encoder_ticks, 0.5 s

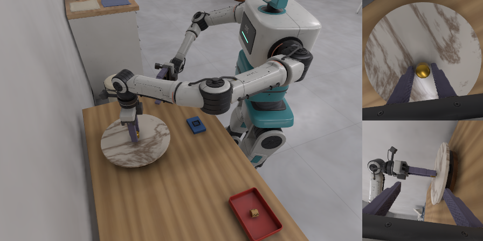R joints 66 36 -105 90 -129 -29 -74, 516 56 119, 34 94 0, 0 0 -100, 100. L joints 89 33 -97 61 -87 83 28, 595 269 73, 0 -1 -100, 1 -100 1, 41. Torso joints 396. Base. Camera 423 869 746, -1 -71 -71, -100 2 0
2804,2463,858,3077,580,1722,1202,100,3064,2422,947,2742,1060,2993,2372,41,396,0,0,2048

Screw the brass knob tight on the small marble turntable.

2803,2462,857,3074,579,1720,1201,100,3071,2421,929,2741,1073,2984,3145,41,398,0,0,2048
